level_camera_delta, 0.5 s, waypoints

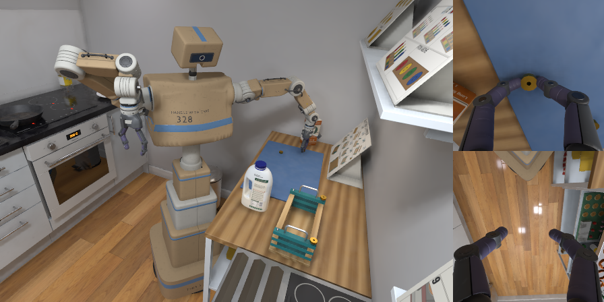R -311 506 851, 0 100 -1, 87 0 -48, 62, tips 0 -40 146, 0 39 147. L 570 812 1495, 0 100 0, -57 0 -82, 19, tips 0 19 145, 0 -17 146. Base. Camera 837, 4 50 87, 100 -7 0

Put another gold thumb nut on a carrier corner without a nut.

R500500500500500500500t500500500i500500500 L501501500501470500507t500504500i500497500
